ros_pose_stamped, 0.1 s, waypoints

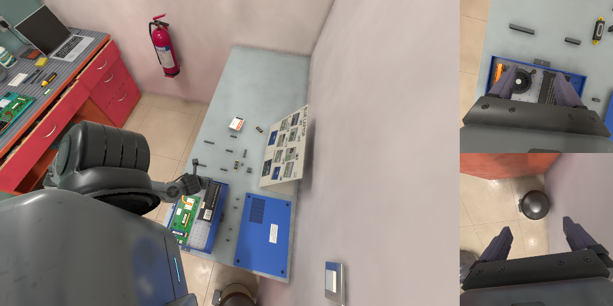R 114 -224 161, 12 4 -99, 87 -49 9, 94. L 157 392 79, 22 36 -91, 86 -51 0, 69. Base. Head 70 63. Camera 181 59 961, 15 43 -89, 94 -33 0
right_pose: {position: {x: 0.1141, y: -0.2238, z: 0.1605}, orientation: {x: 0.862, y: 0.503, z: 0.063, w: 0.016}}
right_gripper: {position: 0.0940}
left_pose: {position: {x: 0.1568, y: 0.3916, z: 0.0787}, orientation: {x: -0.848, y: -0.483, z: -0.190, w: 0.106}}
left_gripper: {position: 0.0689}
base: {forward: 0.0000, left: 0.0000, turn_left: 0.000}
head: {pan: 1.230, tilt: 1.096}

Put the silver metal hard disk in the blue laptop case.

right_pose: {position: {x: 0.1138, y: -0.2232, z: 0.1607}, orientation: {x: 0.862, y: 0.503, z: 0.063, w: 0.016}}
left_pose: {position: {x: 0.1570, y: 0.3930, z: 0.0789}, orientation: {x: -0.848, y: -0.483, z: -0.190, w: 0.107}}
base: {forward: 0.0049, left: 0.0270, turn_left: 0.017}
head: {pan: 1.228, tilt: 1.096}
